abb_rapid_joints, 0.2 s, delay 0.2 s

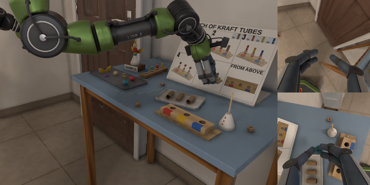R joints 47 10 93 27 -57 117, 488 -625 932, 15 -38 -91, -99 -6 -14, 11, tips 0 -30 148, 12 -3 139, -12 -3 139. L joints 18 -11 106 52 -57 81, 542 283 910, 57 10 -81, 51 -82 25, 30, tips 0 24 146, 12 -23 146, -12 -23 147. Torso joints 712. Base. Camera -231 -778 1185, 79 46 -39, 51 -86 2
T_ROB_R: MoveAbsJ [47.0,9.8,92.6,27.1,-56.8,117.0], vmax, fine, tool0;
T_ROB_R: g_MoveTo 10.6;
T_ROB_R: Set_thumb [0.0,-30.4,147.5];
T_ROB_R: Set_index [11.5,-2.8,139.4];
T_ROB_R: Set_middle [-11.5,-2.8,138.8];
T_ROB_L: MoveAbsJ [18.3,-10.6,106.2,52.3,-57.4,81.2], vmax, fine, tool0;
T_ROB_L: g_MoveTo 29.5;
T_ROB_L: Set_thumb [0.0,23.9,145.6];
T_ROB_L: Set_index [11.5,-22.6,146.3];
T_ROB_L: Set_middle [-11.5,-22.9,146.8];
Set_torso [711.6];
Set_base [0.0,0.0,0.0];

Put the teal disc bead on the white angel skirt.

T_ROB_R: MoveAbsJ [56.4,18.6,84.6,35.0,-70.7,117.0], vmax, fine, tool0;
T_ROB_R: g_MoveTo 0.0;
T_ROB_R: Set_thumb [0.0,-27.5,146.9];
T_ROB_R: Set_index [11.5,-5.5,137.8];
T_ROB_R: Set_middle [-11.5,-5.6,137.2];
T_ROB_L: g_MoveTo 29.8;
T_ROB_L: Set_thumb [0.0,23.9,145.5];
T_ROB_L: Set_index [11.5,-22.9,146.4];
T_ROB_L: Set_middle [-11.5,-22.5,146.2];
Set_base [0.0,0.1,0.0];
